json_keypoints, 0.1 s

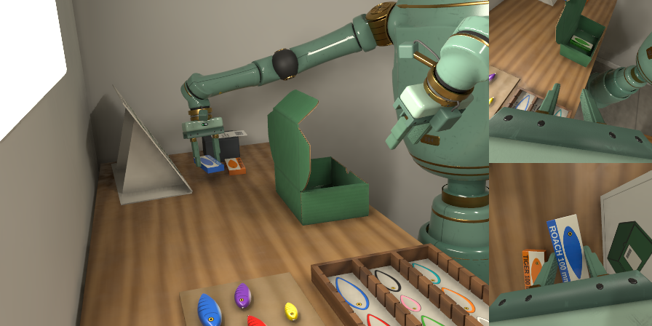R 572 -436 54, 3 19 -98, 99 -12 0, 48. L 520 260 234, -5 -66 -75, -100 7 1, 40. Base. Camera 1182 882 466, -46 -84 -28, -86 50 -7
{"right": {"points": [569.0, -459.3, 171.3, 538.4, -432.3, 53.4, 606.0, -440.5, 53.7]}, "left": {"points": [526.1, 340.2, 323.7, 490.4, 262.5, 234.4, 549.9, 258.4, 234.0]}, "base": [0.0, 0.0, 0.000]}

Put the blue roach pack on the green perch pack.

{"right": {"points": [546.9, -450.5, 222.6, 525.7, -421.3, 104.8, 580.0, -433.3, 105.2]}, "left": {"points": [525.4, 340.3, 323.8, 489.8, 262.6, 234.5, 549.3, 258.6, 234.2]}, "base": [0.0, -0.1, 0.000]}
